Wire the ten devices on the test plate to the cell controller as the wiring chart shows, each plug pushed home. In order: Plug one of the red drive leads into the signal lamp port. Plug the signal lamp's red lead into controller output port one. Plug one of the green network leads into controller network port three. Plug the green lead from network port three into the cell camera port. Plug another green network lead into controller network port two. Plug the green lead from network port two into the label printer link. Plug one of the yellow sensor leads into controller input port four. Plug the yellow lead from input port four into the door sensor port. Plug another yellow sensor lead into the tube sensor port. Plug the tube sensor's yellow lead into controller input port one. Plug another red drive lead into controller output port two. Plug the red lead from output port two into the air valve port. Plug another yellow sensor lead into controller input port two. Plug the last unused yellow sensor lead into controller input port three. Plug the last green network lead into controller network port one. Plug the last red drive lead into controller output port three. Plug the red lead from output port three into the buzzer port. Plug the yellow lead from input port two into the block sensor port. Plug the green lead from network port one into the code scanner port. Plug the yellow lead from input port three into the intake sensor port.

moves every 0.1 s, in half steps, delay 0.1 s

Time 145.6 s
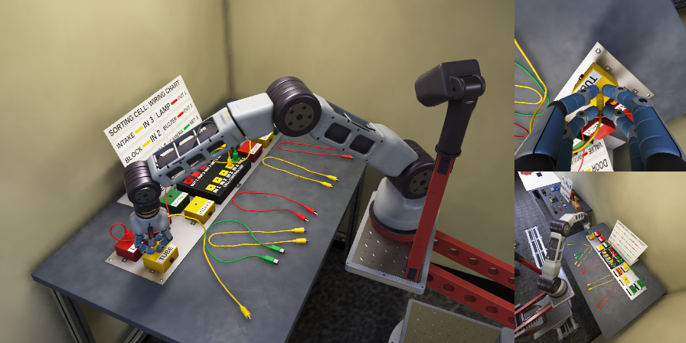C536 R427708454491598519404497472002t518492647i518509647m482510647r482490647e517613465

Rt500496500m500501499
Rm500501498r500499498
hold
hold
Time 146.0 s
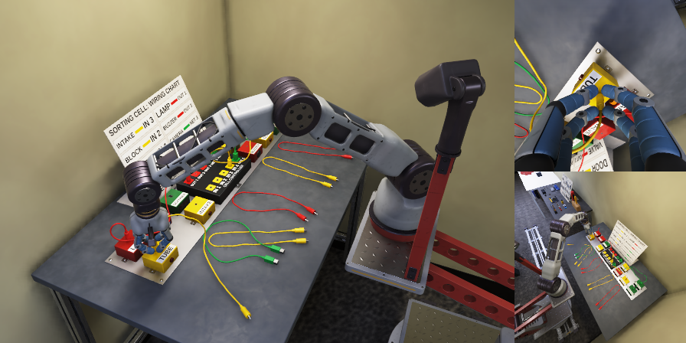C536 R427708454491598519404497472004t518490647i518510646m482511646r482489646e517613465

R500502500
R500506500m500500501r500500501
R500510500
R500512500
R500512500m500499500r500501500
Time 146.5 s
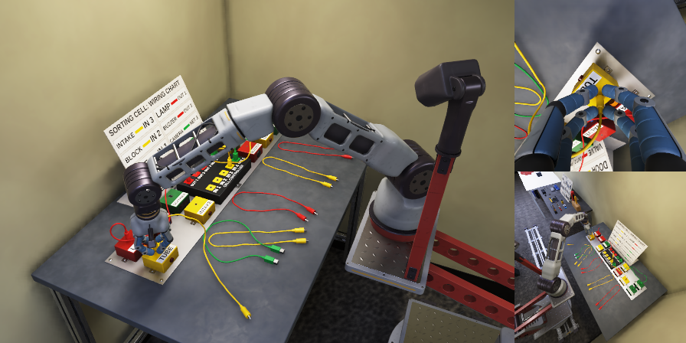C536 R427709454491598519404497472004t518490647i518510646m482511647r482489647e517613465

R500514500
R500516500
R502520500
R502524500
